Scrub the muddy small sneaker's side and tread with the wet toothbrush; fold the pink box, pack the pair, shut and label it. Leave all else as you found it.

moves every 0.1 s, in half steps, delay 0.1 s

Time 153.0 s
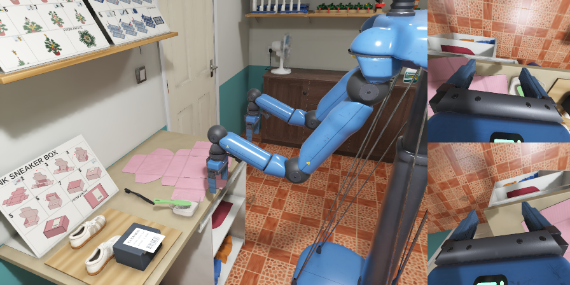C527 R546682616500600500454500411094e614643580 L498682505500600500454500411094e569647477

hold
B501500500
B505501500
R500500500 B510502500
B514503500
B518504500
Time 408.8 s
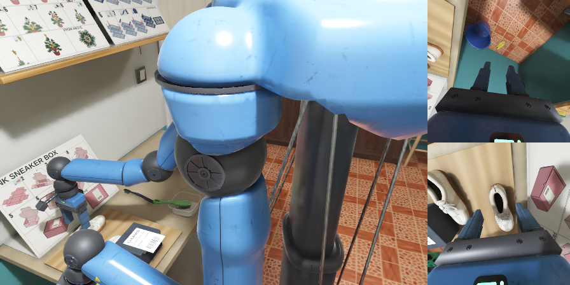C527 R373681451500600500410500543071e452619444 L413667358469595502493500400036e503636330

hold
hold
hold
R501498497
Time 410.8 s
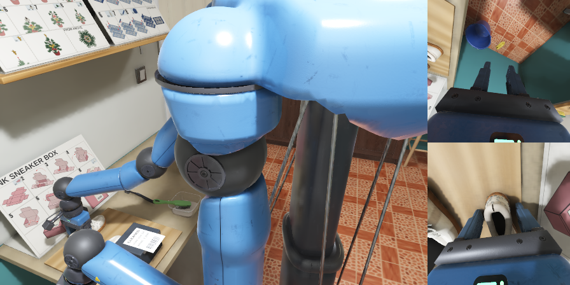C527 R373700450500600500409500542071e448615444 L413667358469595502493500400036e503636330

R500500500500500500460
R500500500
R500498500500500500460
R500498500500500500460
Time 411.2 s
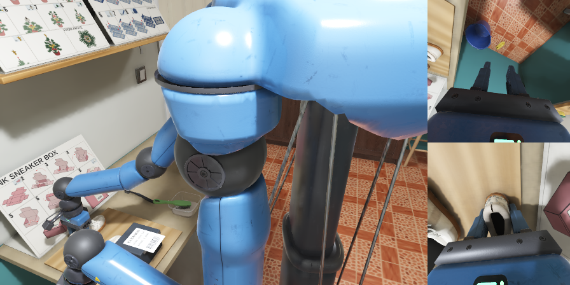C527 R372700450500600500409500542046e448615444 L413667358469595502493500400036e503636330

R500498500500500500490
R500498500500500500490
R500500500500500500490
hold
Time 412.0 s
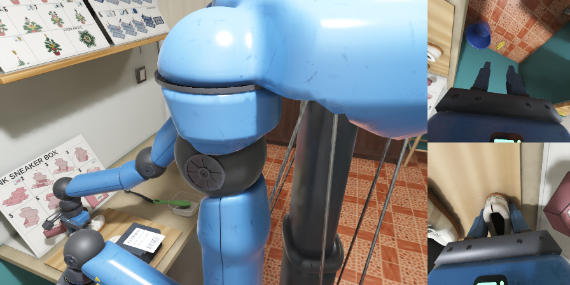C527 R372700450500600500409500542046e448615444 L413667358469595502493500400036e503636330

R496480500501496513500 L487508551495544498509
R496462500501492517500 L479512574491562499500
R498444501502488521500 L476516588491572499514
R503428503504484520500 L477518594491576499500
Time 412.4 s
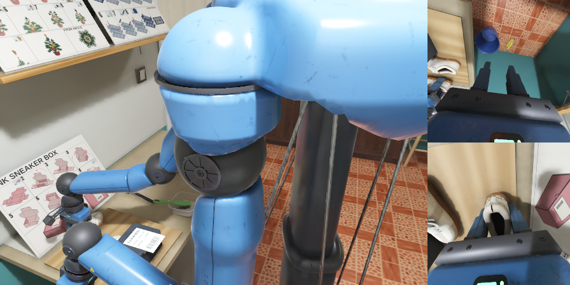C527 R371693450489599500408490537046e455620443 L409670370472596508457495410038e497636332

R513420505503482516500 L475518595491578499511
R533426512503480512500 L475518595491580499500
R558442519505480507500 L476518597493580499505
R575460525504484500500 L475518600493578499500
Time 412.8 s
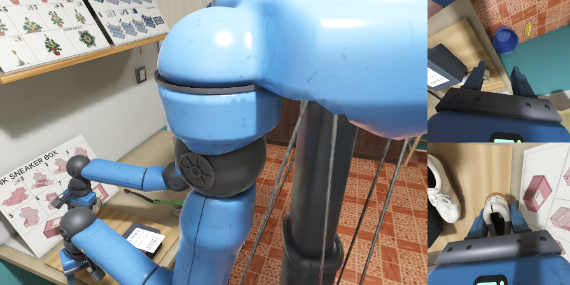C527 R377677452477597501405478523046e467627443 L404674392480597516413490451061e484634340

R583472528505488496500 L475516600492578497506
R588480528504488494500 L476516597493576494500
R587486526501490493500 L479516589494570490503
R571490520501492493500 L485514572495556487500
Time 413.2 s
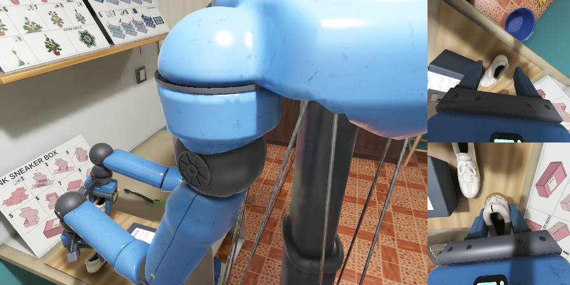C527 R395671458479598501403479513046e482633443 L399678414495598517401493509070e468627354

R550492516501494493500 L488508549495538489500
R527494508 L495502524498520494500
R509498501
hold
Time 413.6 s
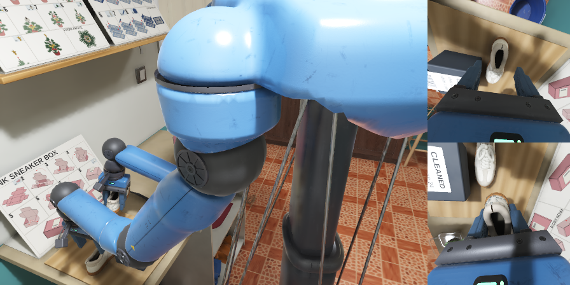C527 R405669460482598501402482510046e490634443 L396680423505599514406500533070e456618365

hold
hold
hold
L499500498
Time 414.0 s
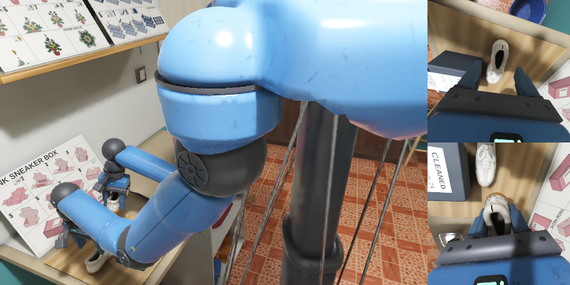C527 R405669460482598501402482510046e490634443 L397680423505599515406500533070e456618365

R501500502
hold
R500498500
hold
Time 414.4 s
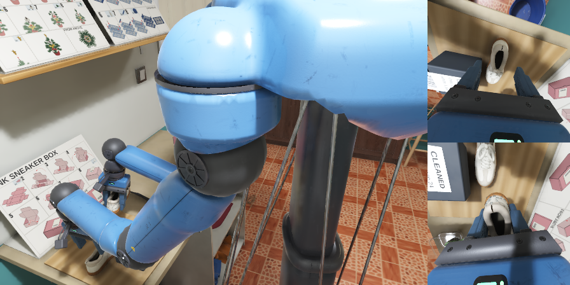C527 R405670461482598501402483510046e490634443 L396680422505599515406500533070e456618365

hold
L502526499
L502552499
L502560499
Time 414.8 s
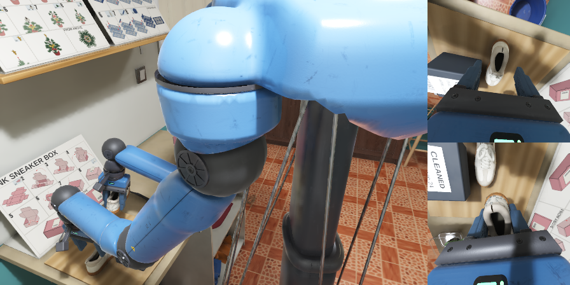C527 R405670461482598501402482510046e490634443 L397684422505599514406500533070e456618365

L502558499500498500500
L502554499
L500544500
L500524500
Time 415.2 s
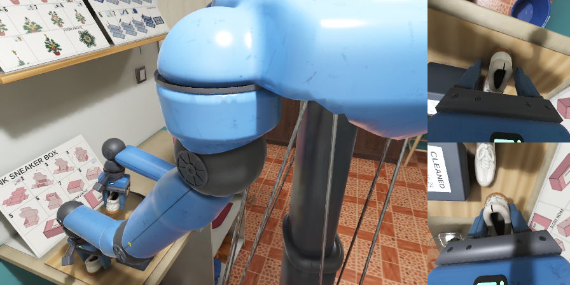C527 R404670461482598501402482510046e490634443 L397697422505599514405501532070e454616366

hold
hold
L502500499500500500460
L502500499500500500460
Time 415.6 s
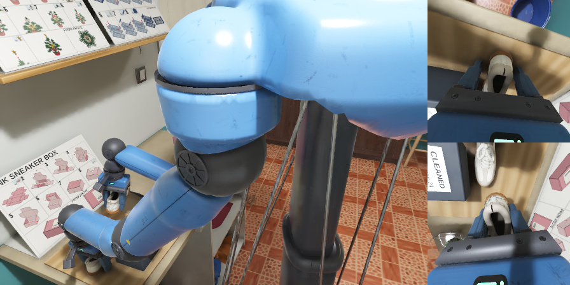C527 R405670461482598501402482510046e490634443 L397699422505599514405500532070e453615367

L500498500500500500460
hold
L500500500
L500500500500500500460
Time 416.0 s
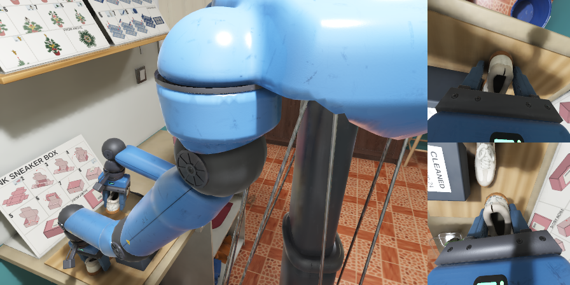C527 R404670461482598501402482510046e490634443 L397699422505599514405500532054e453615367

L500500500500500500460
L500500500500500500490
L500500500500500500490
L500500500500500500490
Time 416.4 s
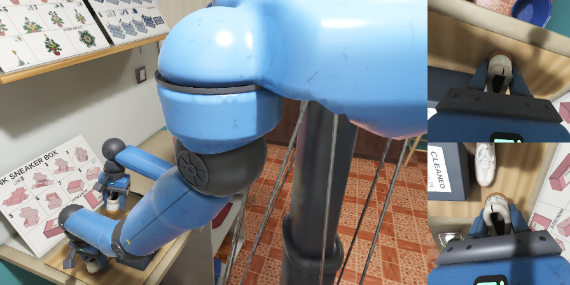C527 R405670460482598501402482510046e490634443 L397699422505599514405500532045e453615367

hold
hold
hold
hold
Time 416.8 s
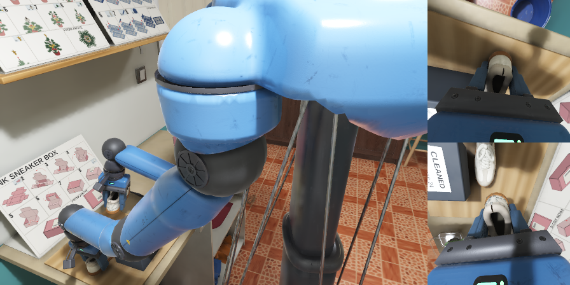C527 R405670461482598501402482510046e490634443 L397699422505599514405500532045e453615367

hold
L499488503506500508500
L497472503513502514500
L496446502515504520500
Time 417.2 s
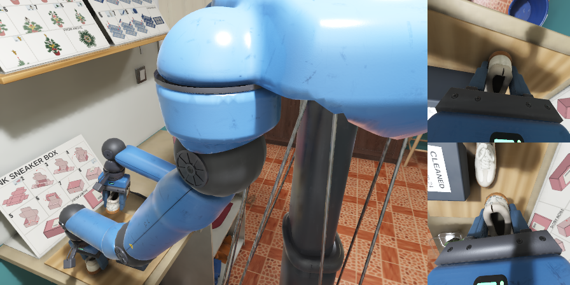C527 R404670461483598501402483510046e490634443 L397697423501598517405496532045e455617366

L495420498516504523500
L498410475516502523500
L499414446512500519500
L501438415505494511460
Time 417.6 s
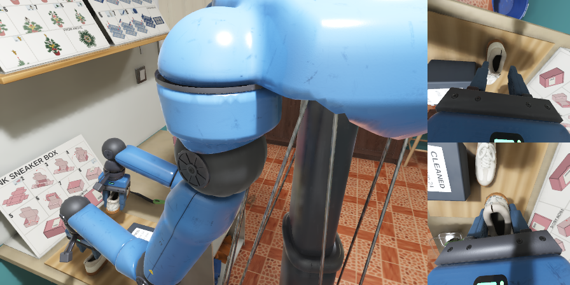C527 R405670461482598501402482510046e489634443 L396680419485595529409476532036e467627356

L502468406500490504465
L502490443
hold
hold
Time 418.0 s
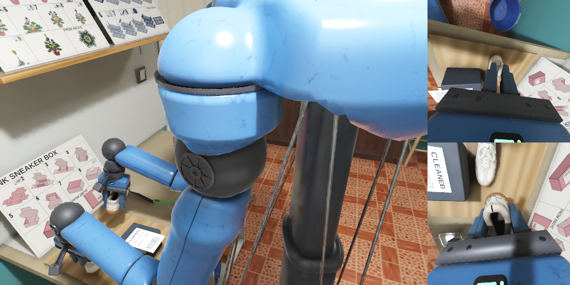C527 R405669460482598501402482510046e490634443 L396673404480594529408472528006e475631346

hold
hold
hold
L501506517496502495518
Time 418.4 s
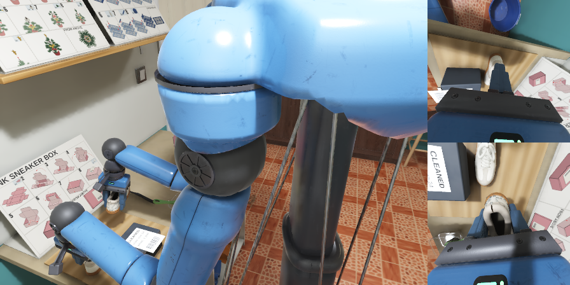C527 R404670461482598501402483510046e490634443 L396673405481594529408472528000e475631346

L500514537490502491540
L498522553486502487540
L500524561481504482540
L499520555480502483540
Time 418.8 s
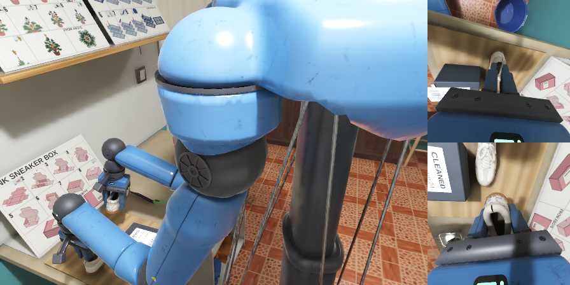C527 R405669460482598501402482510046e490634443 L396677413489597521407483532019e469628353

L500516541482502484540
L503510527486502487530
L503504516489500489500
hold
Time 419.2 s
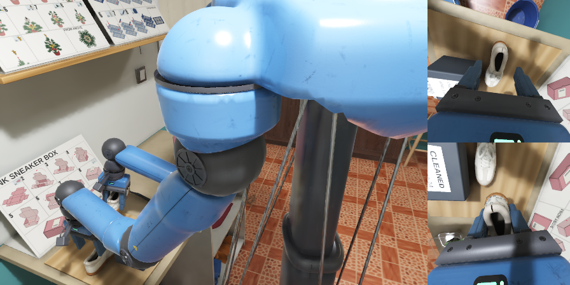C527 R404670461483598501402483510046e490634443 L396681422501600508406498534071e458619365

hold
L502500499
hold
hold
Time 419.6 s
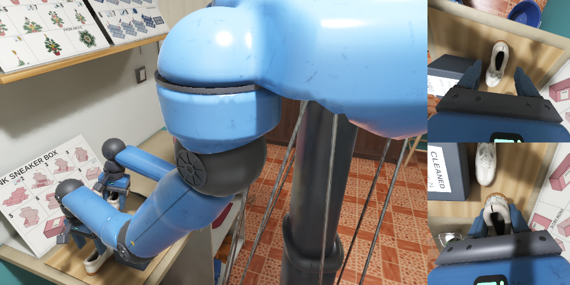C527 R405670460482598501402483510046e490634443 L396681422502600507406500534071e456617367

hold
hold
L501498502
hold
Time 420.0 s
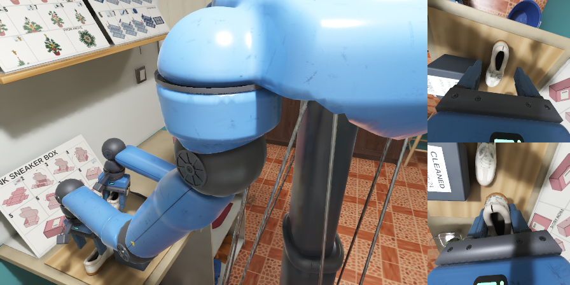C527 R404670461482598501402482510046e490634443 L396681423502600507406500534071e456617367

hold
hold
L501526497
L501552497
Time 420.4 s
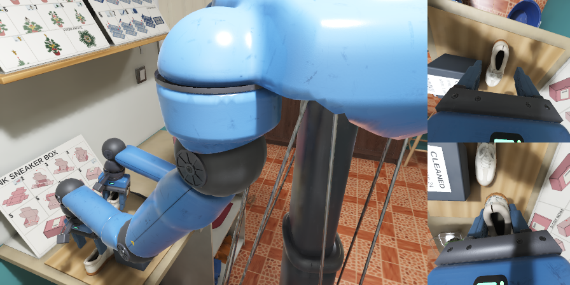C527 R405670461482598501402482510046e490634443 L396681423502600507406500534071e456617367

L499562498
L499558498500500500500
L502554499
L500544500
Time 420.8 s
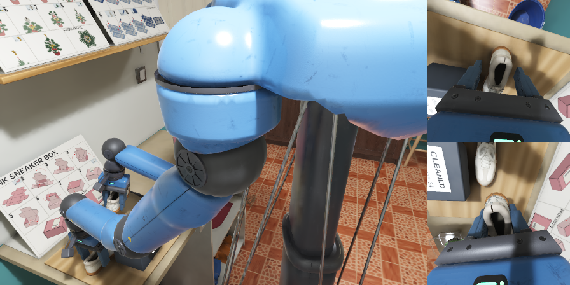C527 R404670461482598501402482510046e490634443 L396695422503600507406500534071e454615369

L500524500
L500506500
hold
L502500499500500500460
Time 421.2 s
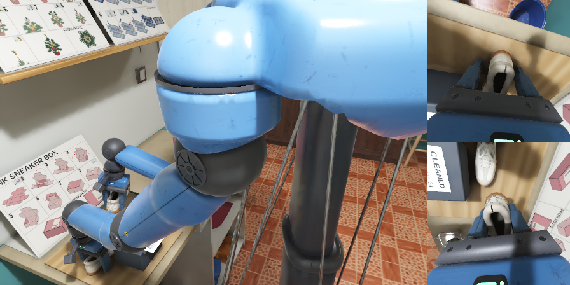C527 R404670461482598501402483510046e490634443 L396700422503600507406500534071e452612370

L500498500500500500460
L500498500500500500460
hold
L500500500500500500460
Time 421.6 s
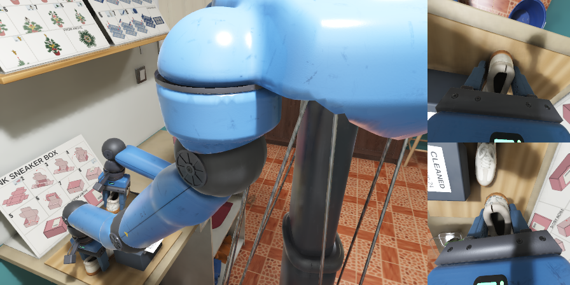C527 R404670461482598501402483510046e490634443 L396699422502600507406500534048e452613370

L500500500500500500490
L500500500498500501490
L500500500500500500490
L500500500500500500500
